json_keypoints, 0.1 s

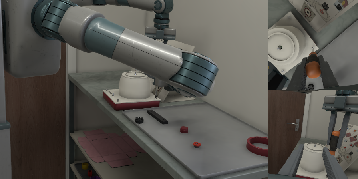R 520 -138 198, 19 98 -5, 98 -19 0, 50. L 621 -49 196, 0 0 -100, 71 -70 0, 29. Base. Camera -429 -1273 554, 58 76 -28, 81 -59 5
{"right": {"points": [496.6, -255.3, 204.1, 485.4, -130.9, 198.0, 554.5, -144.6, 198.0]}, "left": {"points": [621.3, -49.7, 315.5, 638.3, -66.2, 195.4, 603.7, -32.2, 195.6]}, "base": [0.0, 0.0, 0.000]}

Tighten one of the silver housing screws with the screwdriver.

{"right": {"points": [496.8, -255.2, 204.0, 485.6, -130.8, 197.9, 554.6, -144.5, 197.9]}, "left": {"points": [619.4, -49.3, 317.0, 633.5, -62.9, 197.0, 606.4, -35.4, 196.9]}, "base": [-0.1, -0.1, 0.000]}
